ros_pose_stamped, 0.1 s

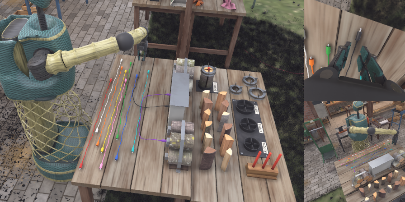R 653 356 57, -1 -1 -100, 99 -10 -1, 30. Base. Camera 711 -1627 1405, 2 74 -68, 100 2 5
pose: {position: {x: 0.6525, y: 0.3561, z: 0.0570}, orientation: {x: 0.742, y: 0.671, z: -0.007, w: 0.000}}
gripper: {position: 0.0300}
base: {forward: 0.0000, left: 0.0000, turn_left: 0.000}

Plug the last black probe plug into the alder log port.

pose: {position: {x: 0.6527, y: 0.3561, z: 0.0468}, orientation: {x: 0.741, y: 0.672, z: -0.002, w: 0.000}}
